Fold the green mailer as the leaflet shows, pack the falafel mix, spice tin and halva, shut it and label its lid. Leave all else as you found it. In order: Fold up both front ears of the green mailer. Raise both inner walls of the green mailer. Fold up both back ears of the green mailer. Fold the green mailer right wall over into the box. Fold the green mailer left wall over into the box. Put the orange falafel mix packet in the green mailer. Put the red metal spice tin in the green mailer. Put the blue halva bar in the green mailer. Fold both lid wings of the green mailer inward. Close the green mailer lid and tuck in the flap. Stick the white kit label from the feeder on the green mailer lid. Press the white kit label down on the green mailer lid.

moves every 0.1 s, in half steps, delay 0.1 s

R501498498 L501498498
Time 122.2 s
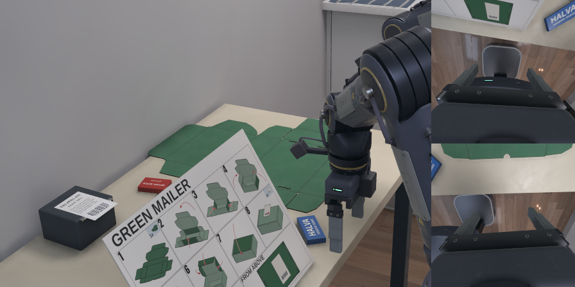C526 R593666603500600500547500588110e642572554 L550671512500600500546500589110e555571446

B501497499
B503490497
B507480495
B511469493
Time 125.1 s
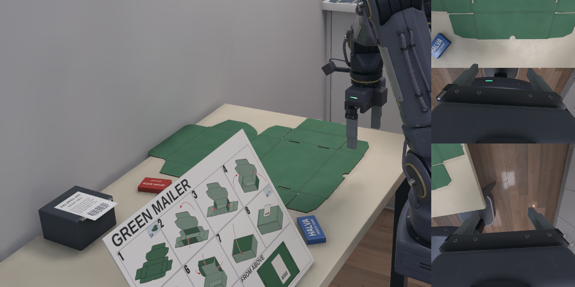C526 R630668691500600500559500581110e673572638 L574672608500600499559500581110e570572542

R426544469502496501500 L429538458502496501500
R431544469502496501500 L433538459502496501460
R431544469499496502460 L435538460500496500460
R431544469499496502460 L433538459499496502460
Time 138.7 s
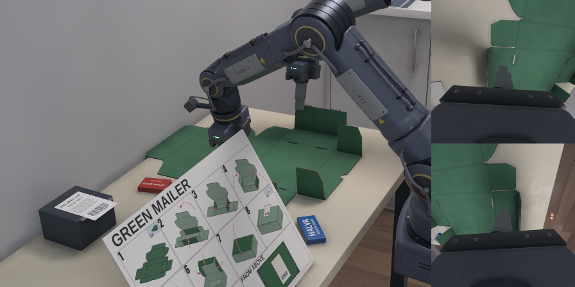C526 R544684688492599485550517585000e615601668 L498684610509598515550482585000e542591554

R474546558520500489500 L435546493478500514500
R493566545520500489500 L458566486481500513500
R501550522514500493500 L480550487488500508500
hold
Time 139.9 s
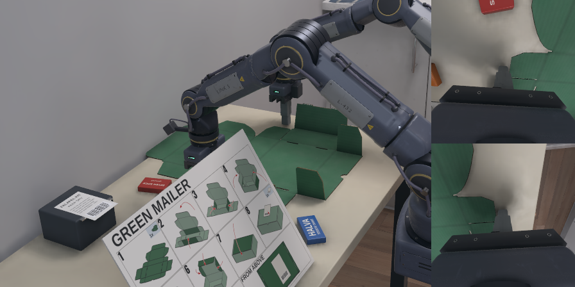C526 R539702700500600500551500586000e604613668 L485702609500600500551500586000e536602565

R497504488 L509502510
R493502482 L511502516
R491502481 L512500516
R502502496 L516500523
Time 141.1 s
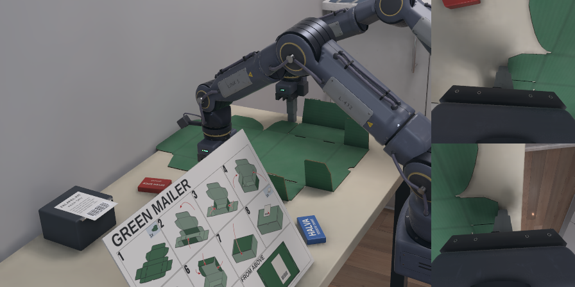C526 R544703707501600501551499586000e607614671 L492703620499600499551502586000e540603572

R494466484 L510466511
R493466482 L511466514
R492470483 L511470514
R499494493 L505494502
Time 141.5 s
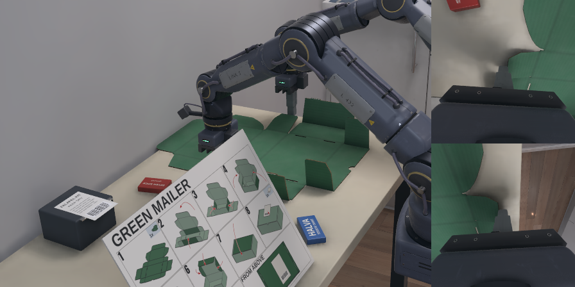C526 R544697707501600501552499586000e608611670 L493697621499600499551501586000e541600571

R505522504 L498522490
R507540510 L495540487
R506540507 L495540491
R502522496499500502500 L503522499
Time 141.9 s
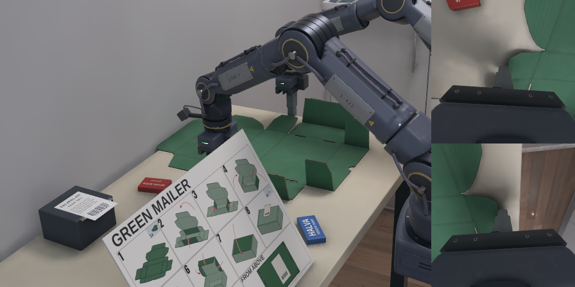C526 R544700708500600500551500586000e608613671 L492700620500600500551500586000e540602571

R497500488 L508500508
R494474484 L510474511
R490458483 L511456514
R487448475 L514448522
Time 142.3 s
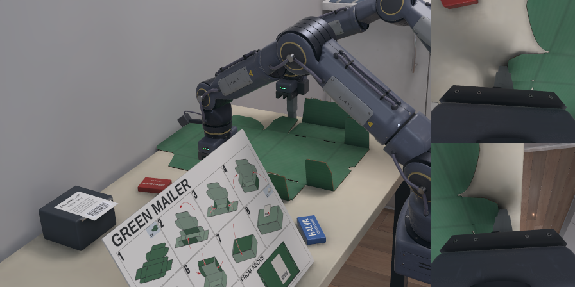C526 R544700707500600501551500586000e608612670 L493700621499600500551500586000e541601571

R483448469 L518450528
R480454461495500502500 L521454536505500498500
R477464457491500505500 L526462540509500495500
R473474453483500510500 L528474545517500490500
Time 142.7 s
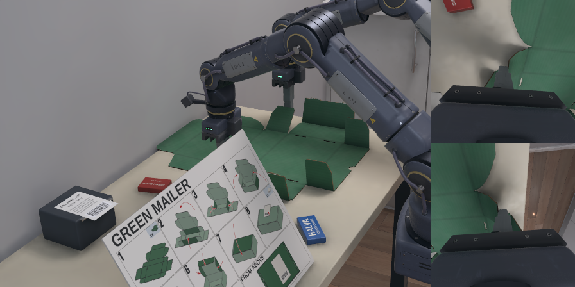C526 R540690701499600498551502586000e608608667 L496690627500600502551498586000e544598572

R472486450476500515500 L531486549524500485500
R473500448470500517500 L531500549530500483500
R472512446468500518500 L531512549532500482500
R474526451467500520500 L530524546533500480500
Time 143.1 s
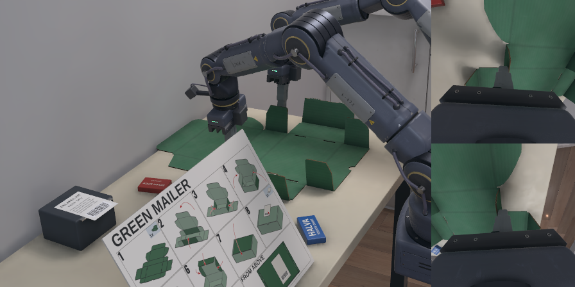C526 R535688692490598483550519584000e609608669 L502688636510598517550481584000e542599569

R477532457470500519500e509542535 L526532540530500483500
R481538463482500512500e500538524 L520538533520500489500
R484540471 L517540525
R488540477 L513540519
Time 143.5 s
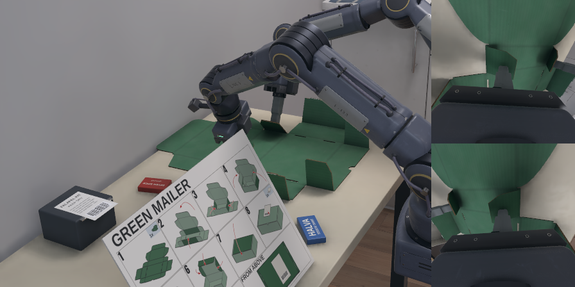C526 R529696682478591464546542578000e610617675 L507696646521591537546458578000e535606568

R492532483500498500500 L511532514499502502500
R496502489502486505500 L506494507499516506500
R496472494507472510500 L501452503498530510500
R498456499510464513500 L497432501498536510500
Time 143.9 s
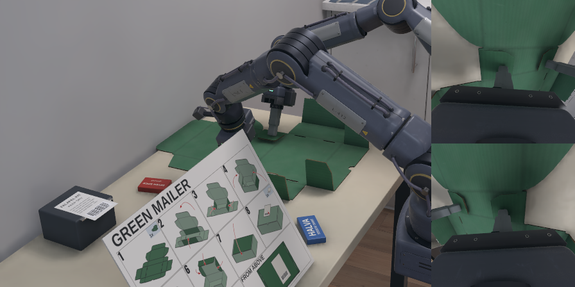C526 R527700679479591464543542580000e609618675 L509700648521591535550459576000e535608570

R500450500510464513500 L502432495498538510500
R500452500510464513500 L512444483497538512500
R502456496508466512500 L519454471497536512500
R505464489509466510500 L530466457497538512500
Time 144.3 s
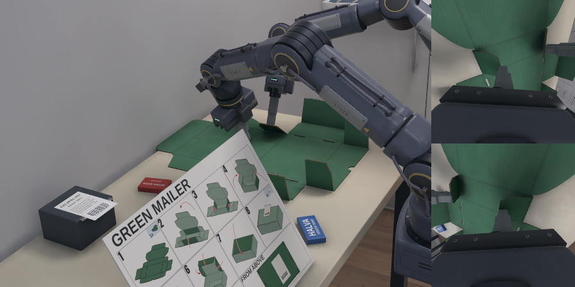C526 R527691679480591464516539591000e610615674 L510686647523594527572465560000e538604570

R511476481510464511500 L538476449497538512500
R516486470510464513500 L543482447497538512500
R521496463508466512500 L545484448497536512540
R522502460509466510500 L544488450497536512540
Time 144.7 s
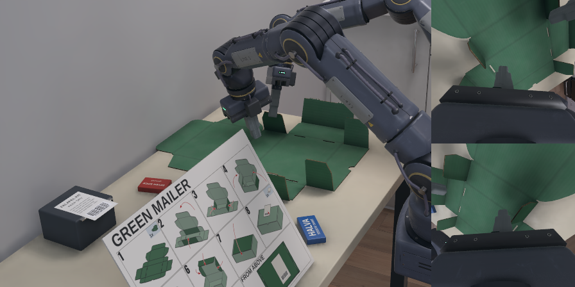C526 R529685675481592465485532593000e614610674 L518680636520596518591475534000e543592561

R523506458509466510540 L545490452496538509540
R521508457510464513540 L545494457496538509540
R518512455510464513540 L546498459497536512540
R516514455509466510540 L548502460497536512540
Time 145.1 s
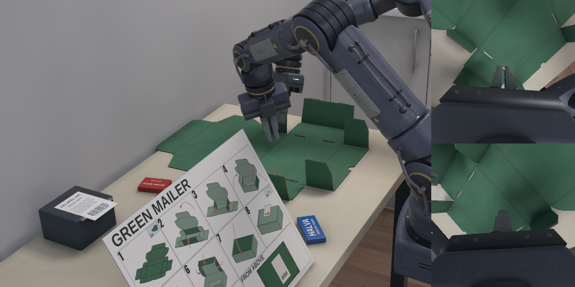C526 R533687667482593466461525589000e617607673 L526679627517598512598481511013e546588556

R515518452509466510540 L550502461497538512540
R511522450508464512540 L549502463495538511534
R507526450510464513540 L549502463497538512500
R506528452510466513540 L548504462497538512500
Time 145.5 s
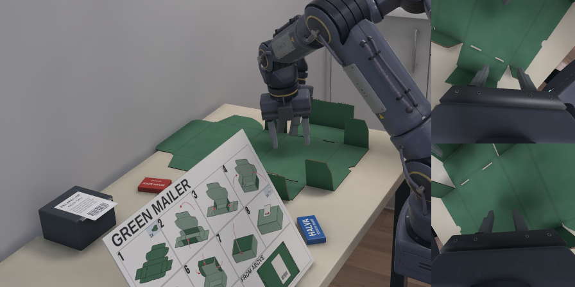C526 R536692656483593468435514575055e618605673 L538679619510599505598491481076e553581550

R507528450508464512540 L549504463497538512500
R506528452509466510527 L549502463496536509500
R504526456509468510500 L546502466496534509500
R504516471506480507500 L529500478498522505500
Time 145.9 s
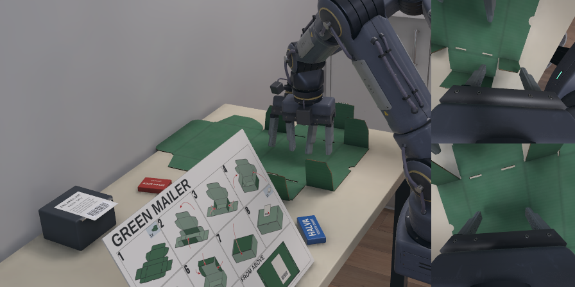C526 R537697647483594470419504558103e616606673 L547680612503600502591498458076e556578546

hold
hold
hold
L501500498
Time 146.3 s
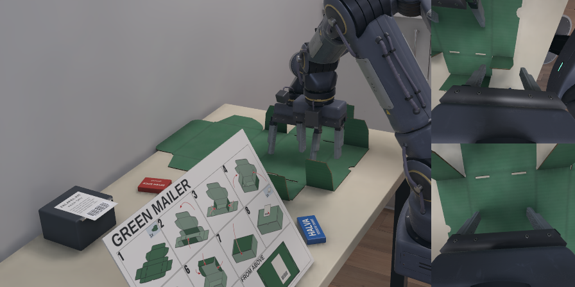C526 R537699643483594470414500551103e615606672 L550680609501600500586499449076e558577545

hold
R501504498 L501514498501500503500
R502514496500498500500 L503538499501498503500
R502524496 L503552499499498502500
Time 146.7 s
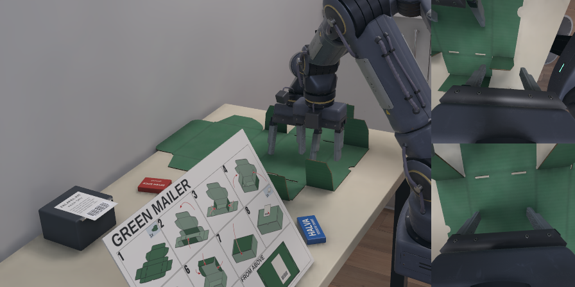C526 R537700643483594470414500551103e615607672 L550683609500600501586500449076e558577545

R501526498 L498552499
R503524499 L493532501
L489512504
R503526499 L485494509
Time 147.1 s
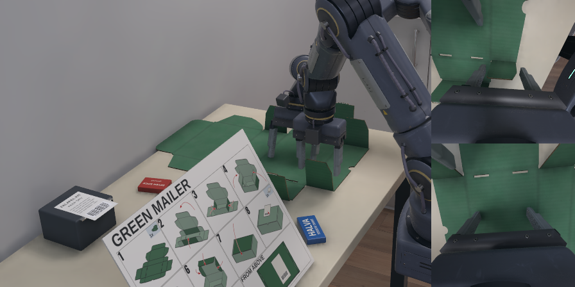C526 R537702643482594470414500550103e614608673 L549692609500600500587500450076e555580552

L480480511
L474470515
L467468520
L456470524
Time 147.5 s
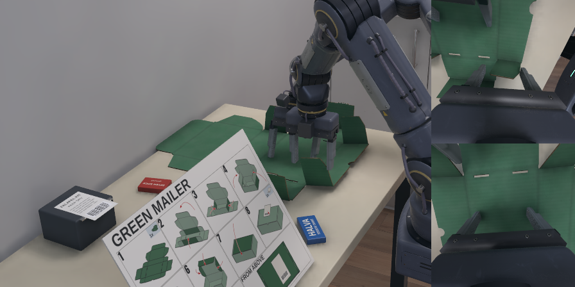C526 R537702643482594470414500550103e614608673 L546688612500600500587500450077e554581551

L448476529
L442486533
L439498534
L440510532
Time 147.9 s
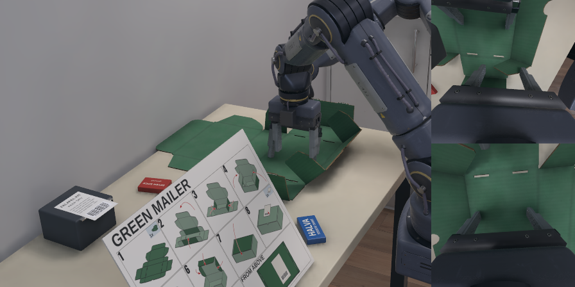C526 R537702643482594470414500550103e614608673 L536683618501600499587499450077e551583553

L445522530
L455526524
L472524514
L487496505501500503534
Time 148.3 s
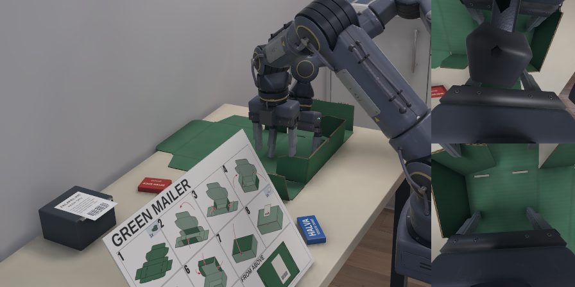C526 R537702643482594470414500550103e614608673 L525686624501600500587499450076e546589559

L492454503
L474442515
L441470535
L417502549
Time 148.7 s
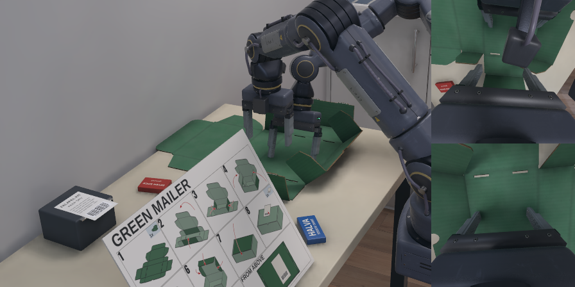C526 R537702643482594470414500550103e614608673 L519678628500600500587500450106e545590560

L407510553
L428508538
L466504518
hold
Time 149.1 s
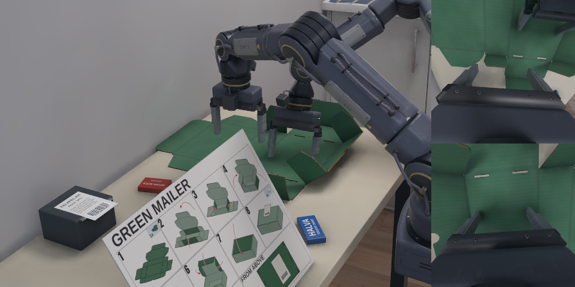C526 R537702643483594470414500550103e614608673 L504680636500600500587500450110e540600568

hold
hold
L499530502
L498558504502502501500
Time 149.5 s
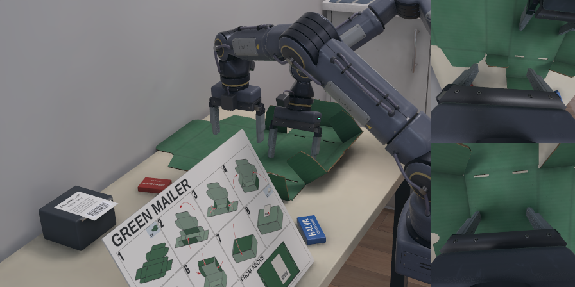C526 R537702643483594470414500550103e614608673 L504682636500600500587500450110e540601569

L500562500
L504544495
L510524493
L515502491
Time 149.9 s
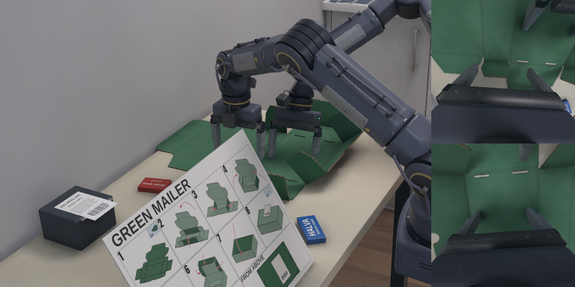C526 R537702643483594470414500550103e614608673 L505692635500600500586501449110e538604570

L518484488
L524474486
L532468482498500495500
L540468478493500490500
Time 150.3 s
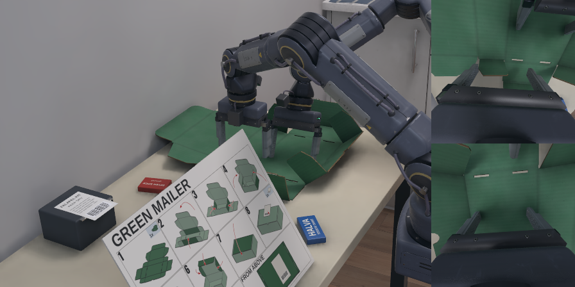C526 R537702643483594470414500550103e614608673 L508688634499600501586502449110e539600568

L550472472489500484500
L556478468486500476500
L559488465485500474500
L557498464484500473500
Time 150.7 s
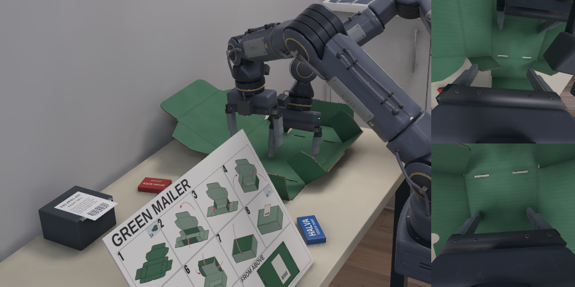C526 R537702643483594470414500550103e614608673 L517680629508600496586491450110e542595564

L555508465485500476500
L551514468486500476500
L549520469488500482500
L543524471
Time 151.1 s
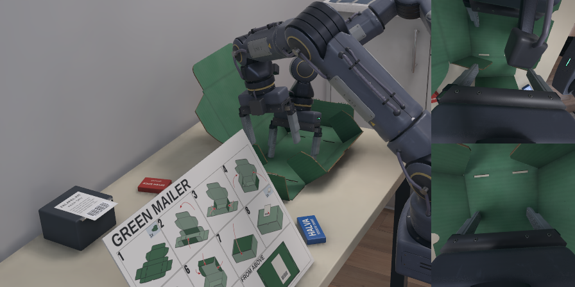C526 R537702643482594470414500550103e614608673 L527679623520597489584477451109e542594562

L530528481501500503500
L513528490509500515500
L499520497509500515500
L490510502506500511500
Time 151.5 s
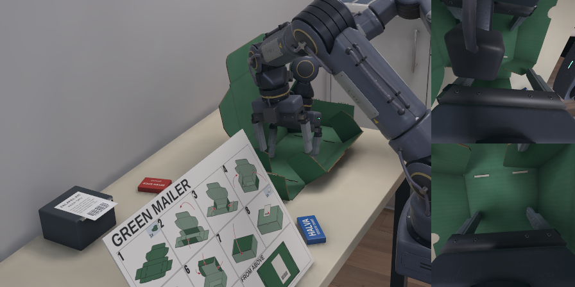C526 R537702643482594470414500550103e614608673 L532683620513599493585485450109e545590558

L484506506505500509500
L481506509505500509500
L475506513506500511500
L474508515508500512480
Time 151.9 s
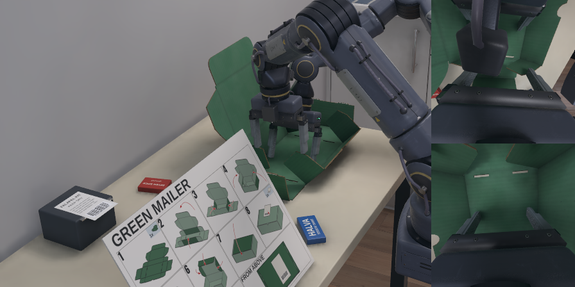C526 R537702643483594470414500550103e614608673 L528682622505600497586494450110e547588557

L484514511505500509500
L495518506503500503462
L502522505
L506520507500500500460
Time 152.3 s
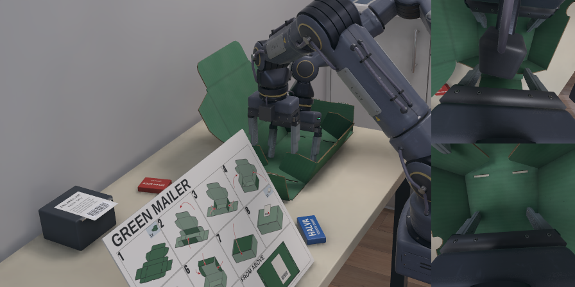C526 R537702643483594470414500550103e614608673 L525683624499600501586501450087e547588558

L508520508498500499473
L507520510501500498467
L507518510501500498500
L509518510500500500474
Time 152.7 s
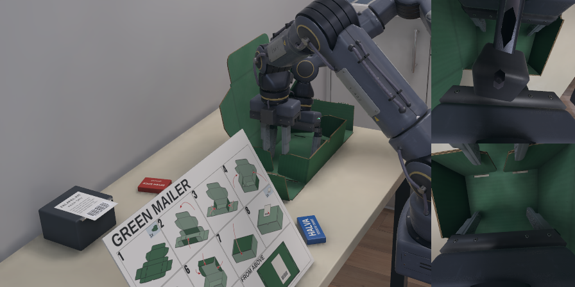C526 R537702643483594470414500550103e614608673 L527686626500600501586501450033e547589560

L510522511
L509522510
L504518506
hold
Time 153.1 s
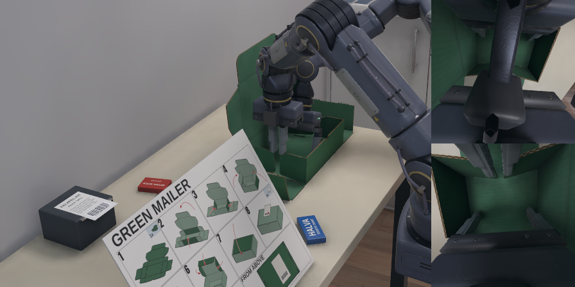C526 R537702643482594470414500550103e614608673 L528688629499600501586501449012e547590562

hold
hold
R512492512502514496460
R524458524503530493460 L501514498
R527426527503538493460 L502514496
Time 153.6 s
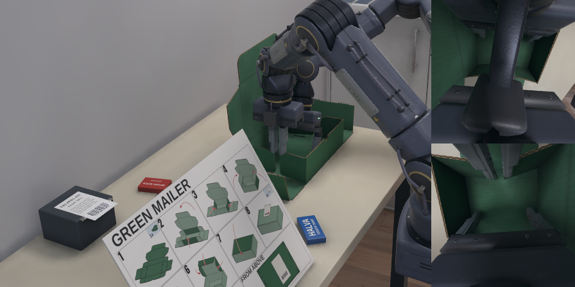C526 R538701644483594471416501554103e615607672 L528688629499600501586501449012e547590563

R529418528504538491460 L500516496
R531428534502536490460
R531436538501536492472 L500516496
R535452549502536490500
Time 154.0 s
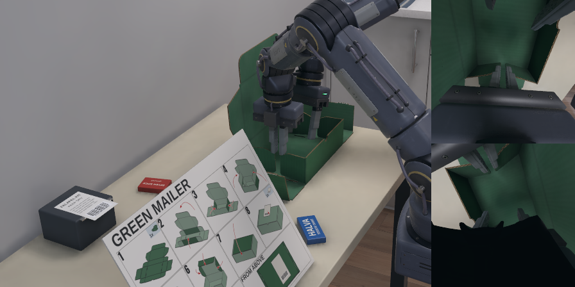C526 R544686651481596478434504575063e625594667 L528688629499600501586501449011e547590563

R540466557502536490500 L500518496
R543482565502536490500
R544492572502536490500e533492504
R545496577504536491500
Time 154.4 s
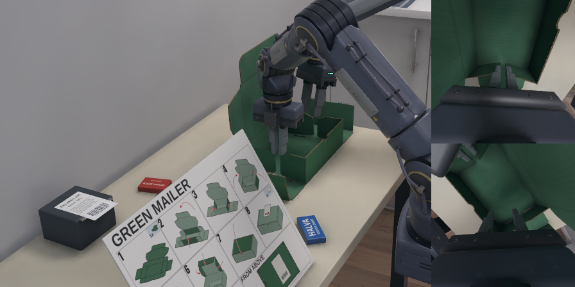C526 R553678663483597484457507590040e633588665 L528688629499600501586501449011e547590563

R545498577504536491500
R543498576503536493500
R542500578501536492500
R543500580502538490500
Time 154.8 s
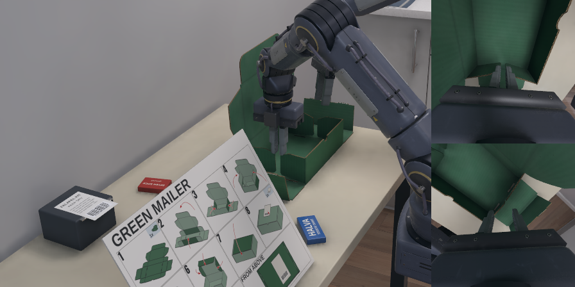C526 R562677680486599491483507598040e639587665 L528689629499600501586501449011e547590563

R542500578502538490500
R543502576504536491500
R540508572504536491500
R529524557502536490500
